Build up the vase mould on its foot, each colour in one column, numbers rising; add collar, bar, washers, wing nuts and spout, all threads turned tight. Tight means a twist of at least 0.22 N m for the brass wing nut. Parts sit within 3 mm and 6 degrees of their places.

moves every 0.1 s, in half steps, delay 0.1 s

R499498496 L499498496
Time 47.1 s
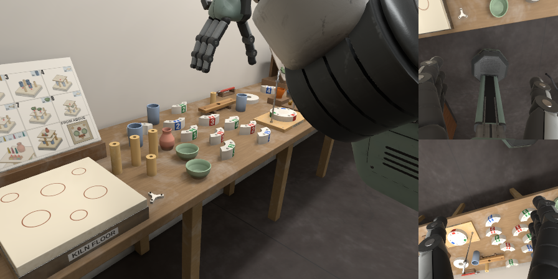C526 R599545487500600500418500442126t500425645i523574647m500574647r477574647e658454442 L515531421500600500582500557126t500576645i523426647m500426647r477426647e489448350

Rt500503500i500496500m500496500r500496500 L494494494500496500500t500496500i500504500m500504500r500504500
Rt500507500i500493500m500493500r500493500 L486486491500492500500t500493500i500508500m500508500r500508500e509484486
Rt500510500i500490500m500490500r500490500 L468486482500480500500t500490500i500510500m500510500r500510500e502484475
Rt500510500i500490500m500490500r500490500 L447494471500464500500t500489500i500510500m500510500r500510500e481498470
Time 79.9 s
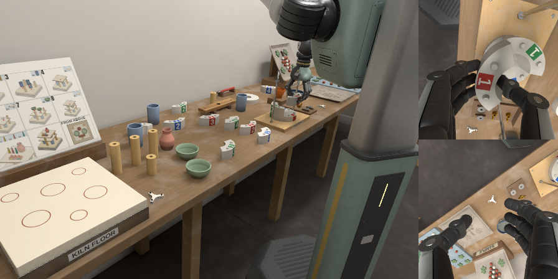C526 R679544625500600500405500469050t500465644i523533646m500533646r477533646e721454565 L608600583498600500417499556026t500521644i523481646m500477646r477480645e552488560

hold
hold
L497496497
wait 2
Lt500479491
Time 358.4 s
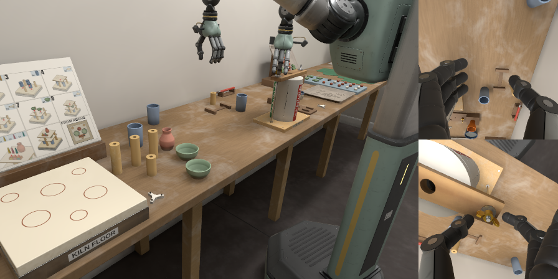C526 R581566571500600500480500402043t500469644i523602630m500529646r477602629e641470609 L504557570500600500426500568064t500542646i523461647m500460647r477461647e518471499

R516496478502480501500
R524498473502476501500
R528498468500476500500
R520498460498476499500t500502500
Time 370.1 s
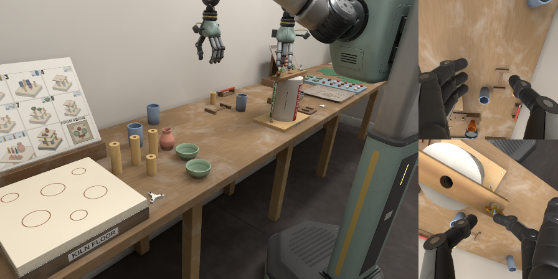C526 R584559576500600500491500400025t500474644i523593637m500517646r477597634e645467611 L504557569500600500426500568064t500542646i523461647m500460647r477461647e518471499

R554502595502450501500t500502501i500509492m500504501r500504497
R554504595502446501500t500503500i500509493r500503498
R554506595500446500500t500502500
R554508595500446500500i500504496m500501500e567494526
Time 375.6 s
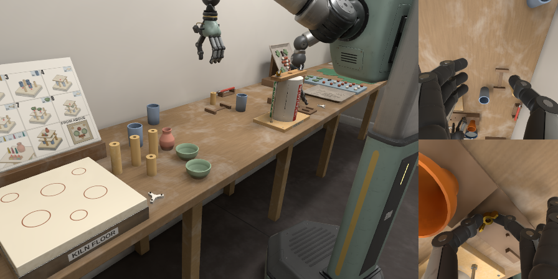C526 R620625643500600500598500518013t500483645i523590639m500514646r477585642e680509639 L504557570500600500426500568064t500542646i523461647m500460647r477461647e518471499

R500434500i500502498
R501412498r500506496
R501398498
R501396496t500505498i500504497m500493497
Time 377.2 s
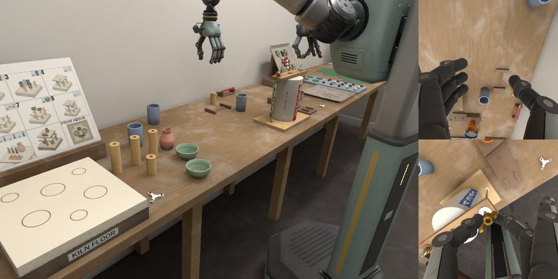C526 R616556613500600501595500530011t500484644i523584643m500513646r477586642e687463625 L504557570500600500426500568064t500542646i523461647m500460647r477461647e518471499

R501508492t500507498m500489496
Rt500504499m500494498
R503500499i500506496r500504497
Ri500507495r500505497
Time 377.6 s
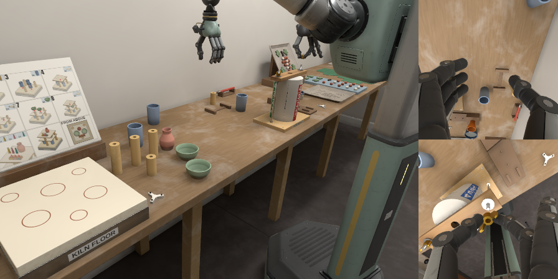C526 R616556610500600500595500531012t500484645i523584643m500513646r477586642e686463625 L504557570500600500426500568064t500542646i523461647m500460647r477461647e518471499

R503500497
R503510499
R503522503
R503526503
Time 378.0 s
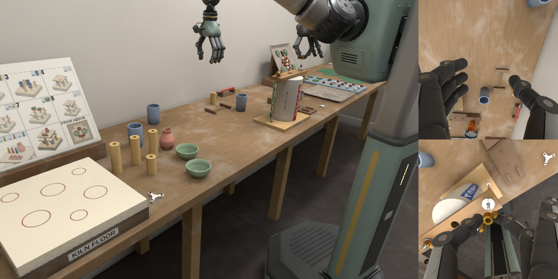C526 R615557610500600500595500531012t500484645i523586642m500514647r477589640e685463625 L504556570500600500426500568064t500542646i523461647m500460647r477461647e518471499

R502524501i500506496r500503498
R504518495
R505512493
R504508495
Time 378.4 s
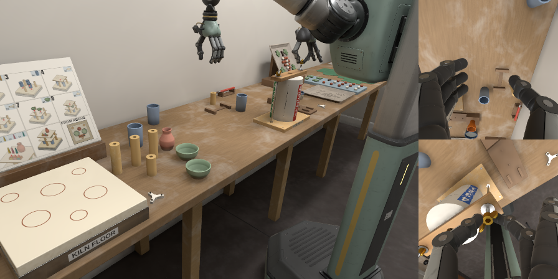C526 R616563610500600500595500531012t500484645i523588641m500514647r477591638e684466627 L504557570500600500426500568064t500542646i523461647m500460647r477461647e518471499

R503506497
R503504499
hold
hold
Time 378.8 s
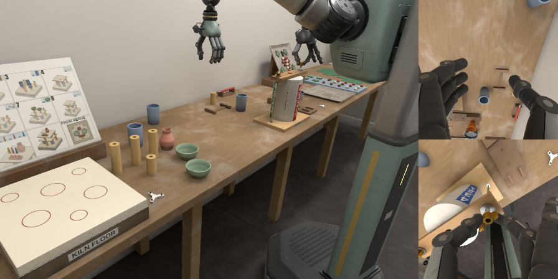C526 R616564610500600500595500531012t500484645i523589640m500514647r477592638e684467627 L504557570500600500426500568064t500542646i523461647m500460647r477461647e518471499

hold
R503508499
R503516499
R503518499
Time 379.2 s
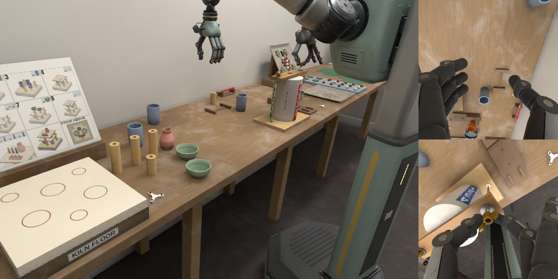C526 R616565610500600500595500531012t500484645i523589640m500514647r477592638e684467628 L504557570500600500426500568064t500542646i523461647m500460647r477461647e518471499

R503514497500502500500t500505498m500492497r500499500
R503508497500520500500t500504498m500493497
R503502497500544500500t500505498m500492497e497504503
R503502497500566500500t500506498i500501499m500490496r500494503
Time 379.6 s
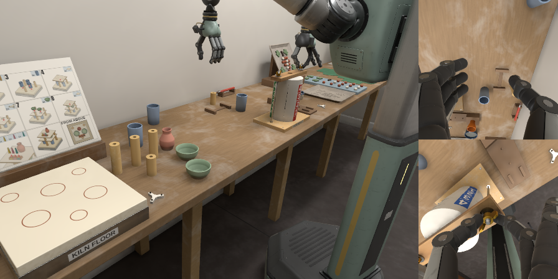C526 R616568610500600500597500525012t500484645i523589640m500514646r477591638e683469629 L504557570500600500426500568064t500542646i523461647m500460647r477461647e518471499

R503502497500578500500t500507498m500489496r500493504
R504500499500586500500t500508497i500501500m500487495r500493504
R504500501500588500500t500509497m500486495r500493504e501510504
R504500501500588500500t500510496m500486494r500493503
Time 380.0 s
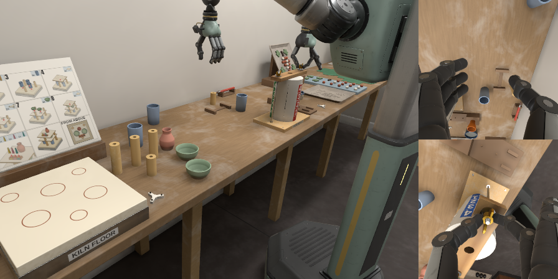C526 R616568609500600500598500479011t500484644i523587641m500513646r477586641e683471630 L504557570500600500426500568064t500542646i523461647m500460647r477461647e518471499

R504500499500588500500i500499500
R504500499500586500500i500497502e499502502
R504500499498586499500i500496502r500499501e498486493
R504500499500586500500t500509497i500496502
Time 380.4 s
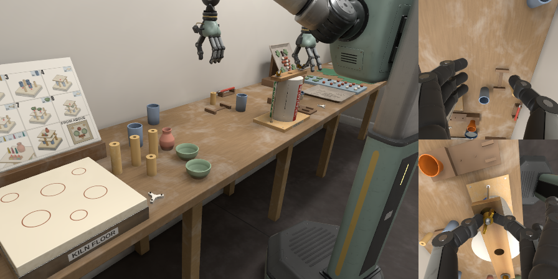C526 R616568609500600500557500418011t500485644i523587641m500513646r477578645e683473630 L504557570500600500426500568064t500542646i523461647m500460647r477461647e518471499

R506500500500586500500
R506500500500578500500i500497501e501510504
R504500499500568500500t500507498i500498501m500489496
R504500499500542500500t500502499i500501500m500496499
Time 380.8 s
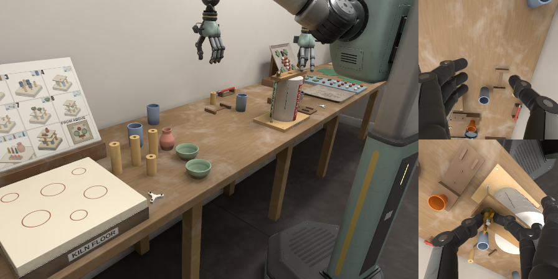C526 R616568609500600500498500400011t500485644i523583643m500513646r477578645e683473630 L504557570500600500426500568064t500542646i523461647m500460647r477461647e518471499

Rt500499500m500499500
Rm500500499
R504500499t500499500m500500499
Rt500499500m500501500
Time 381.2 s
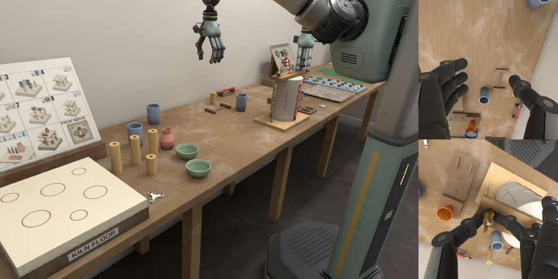C526 R616568609500600500480500402014t500483644i523584643m500515646r477578645e683473631 L504557570500600500426500568064t500542646i523461647m500460647r477461647e518471499

Rt500496500m500502500
Rt500493500i500506496m500507500r500508496
Rt500489500i500512492m500513500r500514492
Rt500489500i500514490r500517489
Rr500513491
